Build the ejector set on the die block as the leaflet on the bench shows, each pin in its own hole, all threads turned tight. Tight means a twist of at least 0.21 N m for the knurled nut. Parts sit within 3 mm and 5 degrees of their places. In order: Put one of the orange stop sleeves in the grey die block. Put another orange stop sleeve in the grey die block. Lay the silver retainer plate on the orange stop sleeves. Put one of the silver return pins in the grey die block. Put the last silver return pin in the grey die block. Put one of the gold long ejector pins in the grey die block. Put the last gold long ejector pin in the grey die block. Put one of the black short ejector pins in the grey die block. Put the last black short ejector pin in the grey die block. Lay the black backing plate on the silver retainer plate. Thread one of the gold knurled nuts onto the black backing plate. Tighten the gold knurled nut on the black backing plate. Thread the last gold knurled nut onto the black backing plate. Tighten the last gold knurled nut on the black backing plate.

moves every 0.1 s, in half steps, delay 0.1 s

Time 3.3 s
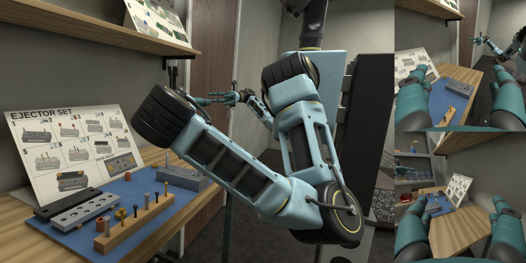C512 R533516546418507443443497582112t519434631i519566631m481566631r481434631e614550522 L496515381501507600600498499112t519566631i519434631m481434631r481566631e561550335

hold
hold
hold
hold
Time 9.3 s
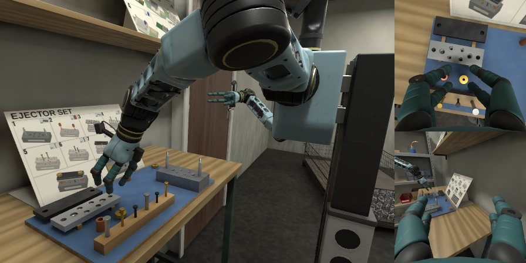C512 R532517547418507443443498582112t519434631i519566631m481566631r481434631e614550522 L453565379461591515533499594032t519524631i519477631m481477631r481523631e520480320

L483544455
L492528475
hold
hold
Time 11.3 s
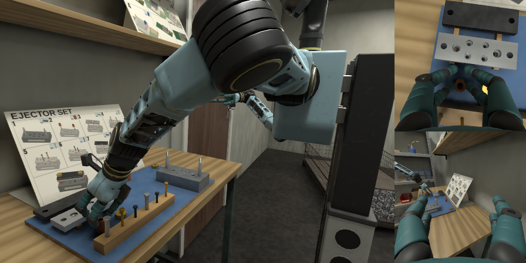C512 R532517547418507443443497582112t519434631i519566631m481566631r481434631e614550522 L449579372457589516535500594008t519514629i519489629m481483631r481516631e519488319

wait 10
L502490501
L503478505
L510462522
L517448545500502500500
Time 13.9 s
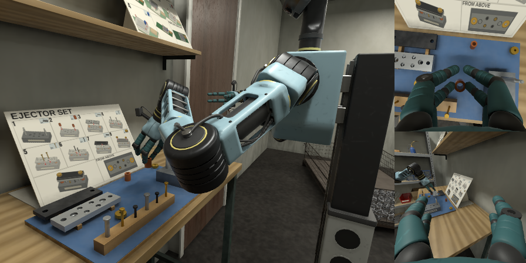C512 R532517547418507443443498582112t519434631i519566631m481566631r481434631e614550522 L469554427458589518539500592006t519513629i519491628m481483630r481516631e505532349

L548462620e440470614
L543472607500504500500e449460599
L532490581e462460571
L522504554e474466544
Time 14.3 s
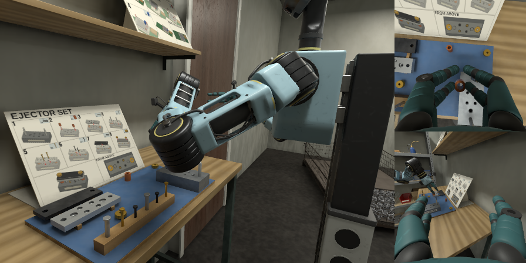C512 R532517547418507443443498582112t519434631i519566631m481566631r481434631e614550522 L476549446458589518541501591006t519513629i519491628m481483630r481516631e496527366

L513512528e483474516
L507512511e490482502
hold
hold
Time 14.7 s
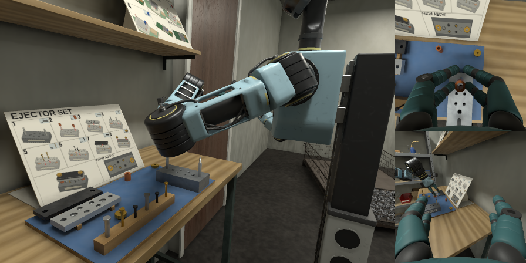C512 R532517547418507443443498582112t519434631i519566631m481566631r481434631e614550522 L478550452458589518541501591006t519513629i519491628m481483630r481516631e494523368

hold
hold
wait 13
L501500498
L500504500
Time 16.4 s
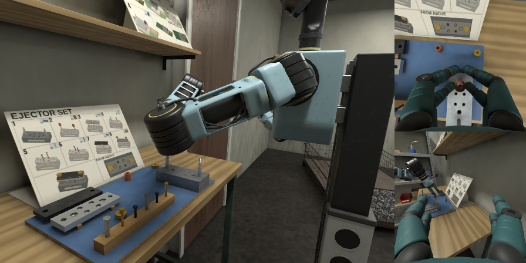C512 R532517547418507443443498582112t519434631i519566631m481566631r481434631e614550522 L478551452458589519541500591006t519513629i519491628m481483630r481516631e494523368

L500510502
L500518502
L500530500
L500540500
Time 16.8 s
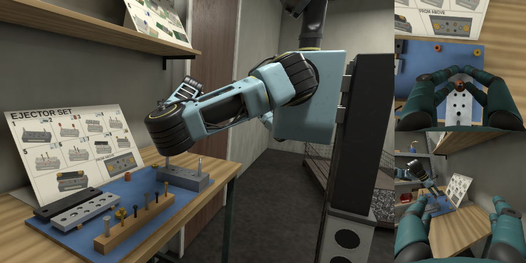C512 R532517547418507443443498582112t519434631i519566631m481566631r481434631e614550522 L478553452458589518541500591006t519513629i519491628m481483630r481516631e494523368

L501552498
L501560498
L501562498
L501558498
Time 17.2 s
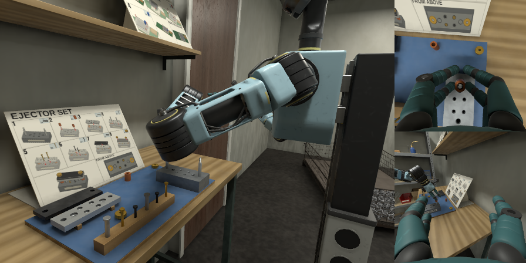C512 R532517547418507443443498582112t519434631i519566631m481566631r481434631e614550522 L478561452458589518541500591006t519513629i519491628m481483630r481516631e496526367

L501544498
L501528498
L501514498t500502501i500497501m500505498r500496498
Lt500506502i500491503m500499500r500501500
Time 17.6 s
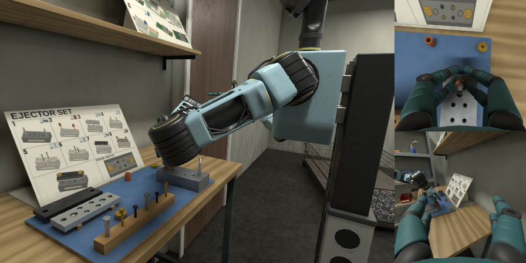C512 R532517547418507443443498582112t519434631i519566631m481566631r481434631e614550522 L478569452458589518541500591006t519513629i519490628m481483630r481517631e497529366

Lt500509502i500488503m500495501r500505501
Li500490502r500505500
Lm500496500r500505500
Lm500498500r500502500
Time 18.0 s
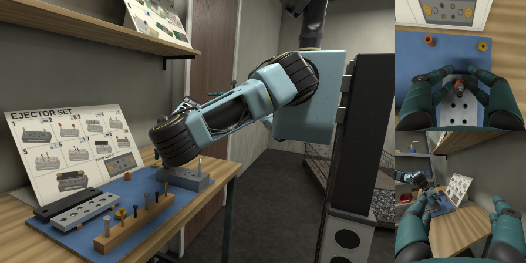C512 R532517547418507443443498582112t519434631i519566631m481566631r481434631e614550522 L478569452458589519541500591026t519521631i519479631m481479631r481521631e497529366

hold
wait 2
L501488498
L501474498
L501446498
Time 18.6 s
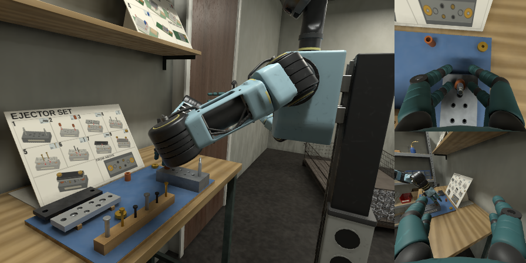C512 R532517547418507443443498582112t519434631i519566631m481566631r481434631e614550522 L478568452458589519541500591027t519522631i519478631m481478631r481522631e497529366

L500424498t500503500i500497500m500497500r500502500
L491416496500504498500
L475426492499506496500m500498500r500502500
L449464486496510493500
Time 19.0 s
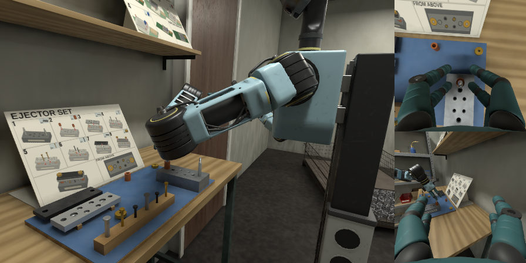C512 R533517547418507443443498582112t519434631i519566631m481566631r481434631e614550522 L477557452459589519542500591032t519524631i519476631m481476631r481524631e495525367

L423504480493516489500
L400540478493520487500
L387560475492524485500
L382572474492524485500
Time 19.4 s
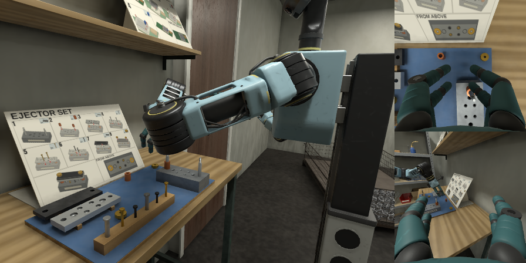C512 R532517547418507443443498582112t519434631i519566631m481566631r481434631e614550522 L463559449468593519551500586033t519525631i519476631m481476631r481524631e494522365

L386574471492524485500
L403568475493520489500
L425558480494516491500
L455540486
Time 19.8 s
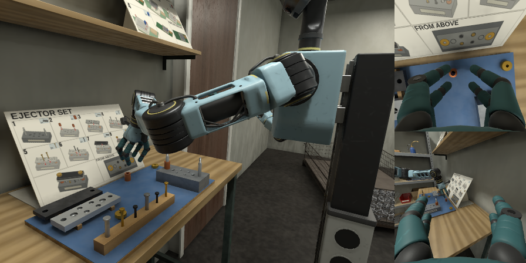C512 R532517547418507443443498582112t519434631i519566631m481566631r481434631e614550522 L448569446477596518560500580033t519525631i519476631m481476631r481524631e494521366

L477524491
L493512496
hold
hold
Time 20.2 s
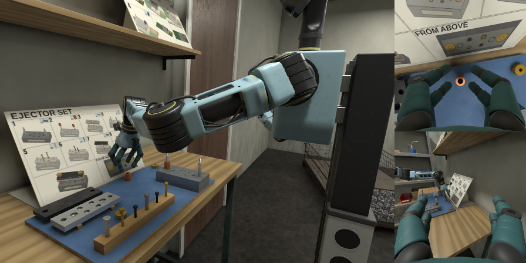C512 R533517547418507443443497582112t519434631i519566631m481566631r481434631e614550522 L443573445479596517563500578033t519525631i519476631m481476631r481524631e493522369

hold
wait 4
L502502500
L502506500
L502516500
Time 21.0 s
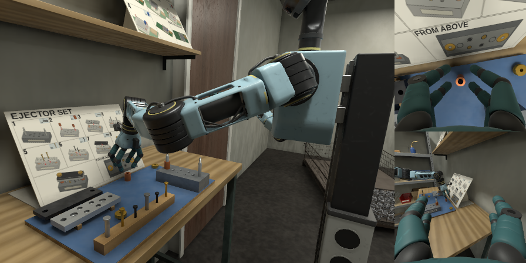C512 R532517547418507443443497582112t519434631i519566631m481566631r481434631e614550522 L443574445478596517563500578033t519525631i519476631m481476631r481524631e493522369

L502524500
L500528500
L500528500t500494500i500506500m500506500r500494500
L501524498t500488500i500512500m500512500r500488500
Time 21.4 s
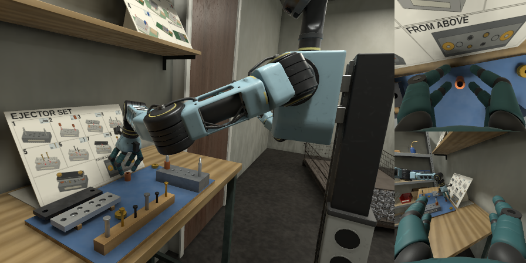C512 R532517547418507443443497582112t519434631i519566631m481566631r481434631e614550522 L443578445479596517563500578031t519523631i519476631m481477631r481523631e494523370

L501516498t500488500i500512500m500512500r500488500
Lt500497499i500505499m500505499r500495499
L501504498t500497498i500507497m500509496r500491496
Lt500498498i500506497r500490496
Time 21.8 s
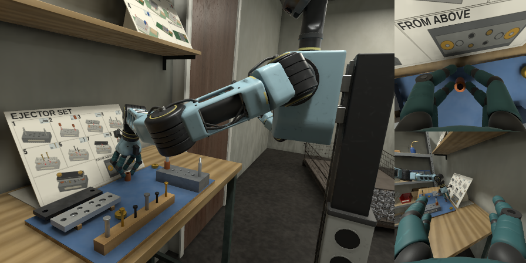C512 R533517547418507443443497582112t519434631i519566631m481566631r481434631e614550522 L443580445478596517563500578011t519514631i519486631m481483632r481517632e494524370

Lm500509496
hold
Lm500509497
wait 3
L501490498
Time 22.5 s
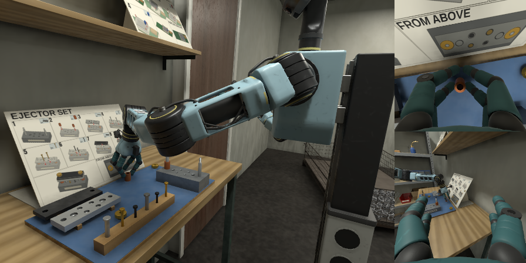C512 R532517547418507443443498582112t519434631i519566631m481566631r481434631e614550522 L443580445479596517563500578004t519512629i519492628m481483631r481516631e494524370

L503476497
L508452498
L518430498
L544422493
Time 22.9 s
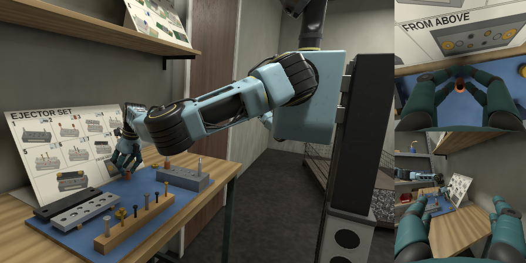C512 R532517547418507443443498582112t519434631i519566631m481566631r481434631e614550522 L444577445478596517563500578004t519512629i519492628m481483631r481516631e494523369

L572424490
L600436487
L620444485e509500461
L632452484
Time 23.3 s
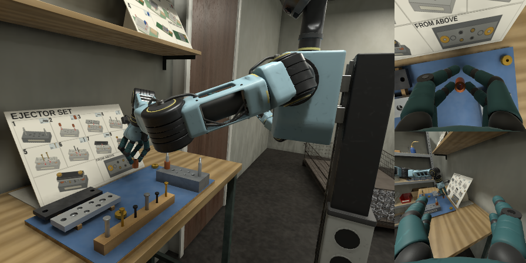C512 R532517547418507443443498582112t519434631i519566631m481566631r481434631e614550522 L453565444478596518563500578003t519512629i519492628m481483631r481516631e494520364

L638454482
L640456482
L642456483
L642456483
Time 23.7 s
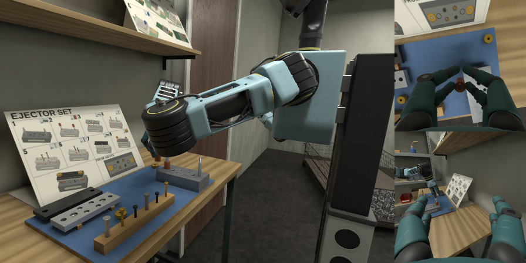C512 R532517547418507443443498582112t519434631i519566631m481566631r481434631e614550522 L474558442477596518563500578003t519512629i519492628m481483631r481516631e495520358

L640456484
L632464484e491490515
L618474485e485478516
L592492487e484470512
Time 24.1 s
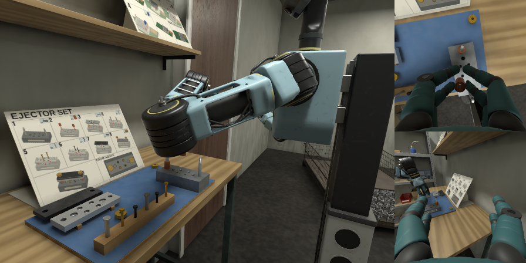C512 R532517547418507443443497582112t519434631i519566631m481566631r481434631e614550522 L498550439477596518562500578003t519512629i519492628m481483631r481516631e494519358

L564508490
L535514493
L517512496
hold
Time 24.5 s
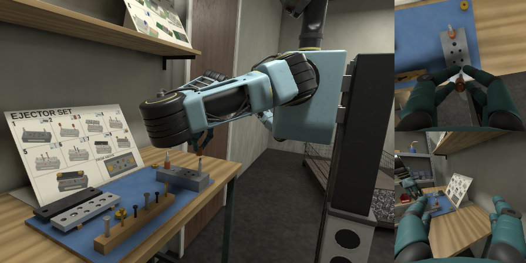C512 R533517547418507443443498582112t519434631i519566631m481566631r481434631e614550522 L508551438478596518562500578003t519512629i519492628m481483631r481516631e493517360

hold
hold
L501500498
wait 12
L501502498
L501504498
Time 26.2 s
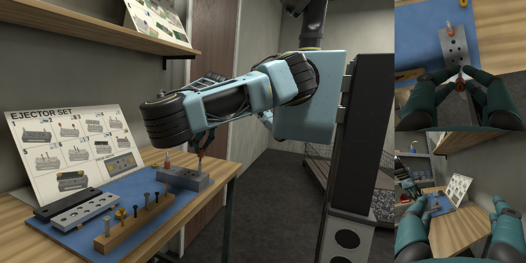C512 R532517547418507443443498582112t519434631i519566631m481566631r481434631e614550522 L508552438478596517563500578003t519512629i519492628m481483631r481516631e493517359

L501512498
L503520495
L503532495
L503542497
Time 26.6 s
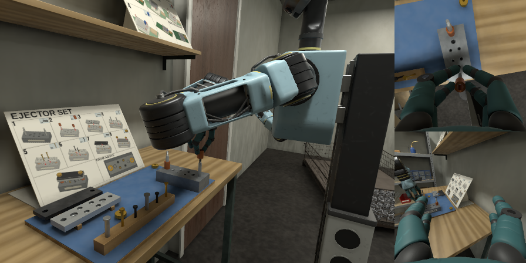C512 R532517547418507443443498582112t519434631i519566631m481566631r481434631e614550522 L508554438478596517563500578003t519512629i519492628m481483631r481516631e494518359

L501552498
L501560498
L501562498
L501556498
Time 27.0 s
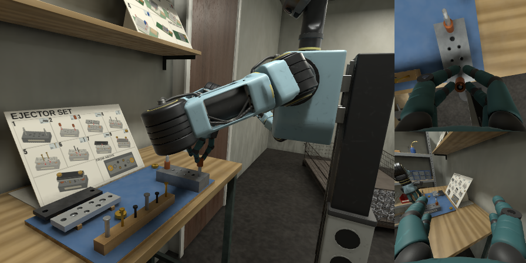C512 R532517547418507443443498582112t519434631i519566631m481566631r481434631e614550522 L508563438478596517563500578003t519512629i519492628m481483631r481516631e496521357

L501542498
L501526498r500491497
L501514498t500502501i500497501m500506498r500494498
Lt500507501i500491502m500499499r500501499
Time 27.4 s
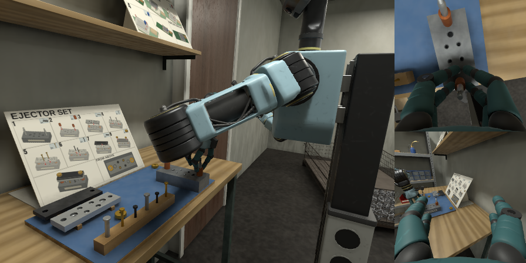C512 R532517547418507443443498582112t519434631i519566631m481566631r481434631e614550522 L508569438478596517563500578003t519512629i519492628m481483631r481516631e497523356

Lt500510502i500487503m500495500r500505500
Li500489502m500495500r500505500
Lm500496501r500505500
Lr500502500
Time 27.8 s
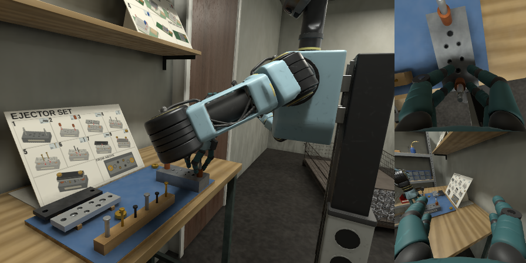C512 R532517547418507443443498582112t519434631i519566631m481566631r481434631e614550522 L508570438478596517563500578024t519521631i519480631m481479631r481521631e497523356

hold
hold
L501490498500496500500
L501478498501490498500
L501454498501480496500
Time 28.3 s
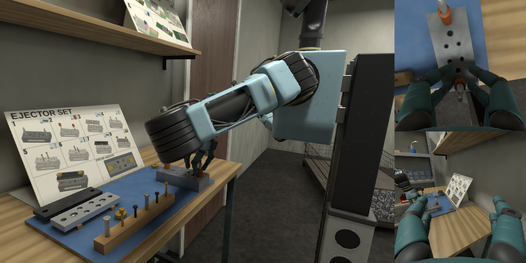C512 R532517547418507443443498582112t519434631i519566631m481566631r481434631e614550522 L508570438478596517562500578027t519522631i519479631m481478631r481522631e497523356

L499436496500470494500t500506500i500494500m500495500r500506500
L490426492500462494500t500517500i500483500m500484500r500516500
L479430483502456491500
L456450466502452491500
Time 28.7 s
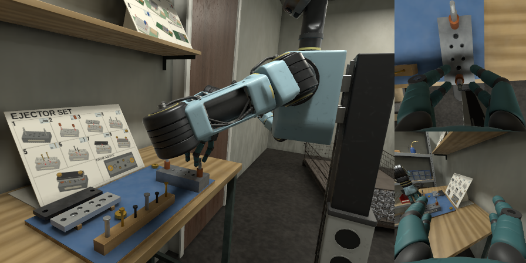C512 R532517547418507443443498582112t519434631i519566631m481566631r481434631e614550522 L508560437479597514548498588046t519532631i519470631m481469632r481531631e495521358

L437472448502450491500
L420492435502450491500
L410504428502450491500
L405508425500452492500
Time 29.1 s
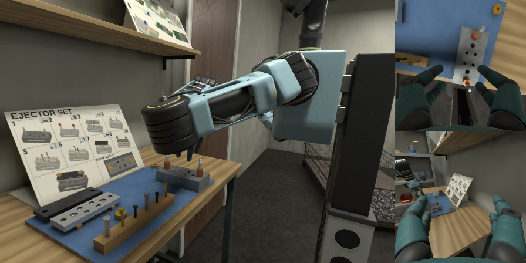C512 R532517547418507443443498582112t519434631i519566631m481566631r481434631e614550522 L498555430481598510522494597060t519538631i519462631m481462631r481538631e497517349

L403510425500452494500
L403510425500450494500
L404512423502450493500
L404510423502450493500
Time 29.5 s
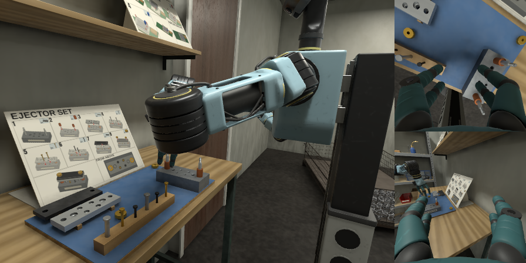C512 R532517547418507443443497582112t519434631i519566631m481566631r481434631e614550522 L484557420483598506498494600060t519538631i519462631m481462631r481538631e501513341

L404512423502450491500
L403510423500450492500
L403510423500450494500
L405510425500452494500
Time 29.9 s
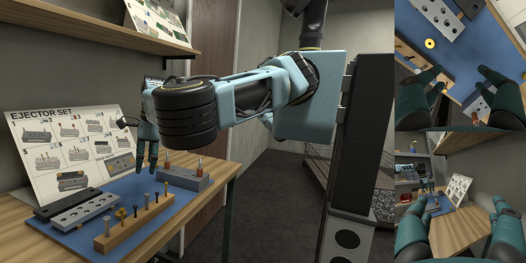C512 R532517547418507443443497582112t519434631i519566631m481566631r481434631e614550522 L468559407487599503470493595060t519538631i519462631m481462631r481538631e504510335

L405512425500452494500
L405512425502452493500
L407514426502450493500
L418520434502450493500
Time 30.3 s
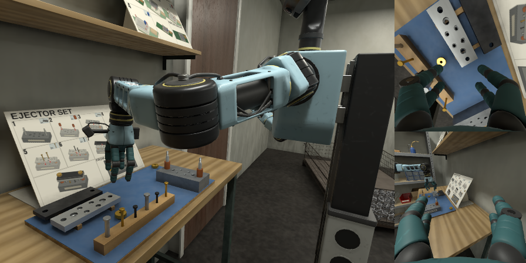C512 R532517547418507443443497582112t519434631i519566631m481566631r481434631e614550522 L452561395491600501446495584060t519538631i519462631m481462631r481538631e504510334

L433530447500450492500
L454544464500452492500
L474556480500454494500
L489556490501460496500
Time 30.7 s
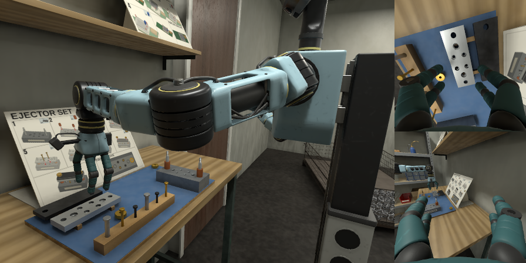C512 R532517547418507443443497582112t519434631i519566631m481566631r481434631e614550522 L440566385497600500422498563060t519538631i519462631m481462631r481538631e502512339

L498550499501466496500
L502534500500478498500
L502522501500488498500
hold
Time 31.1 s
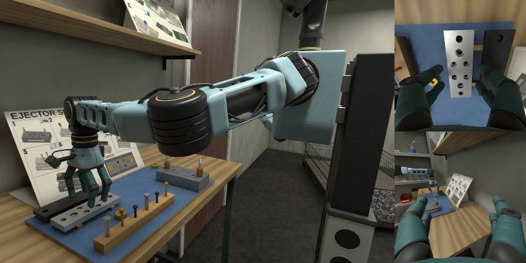C512 R532517547418507443443497582112t519434631i519566631m481566631r481434631e614550522 L439574385500600500413500549060t519538631i519462631m481462631r481538631e501515340

hold
hold
hold
L501504498
L501512498
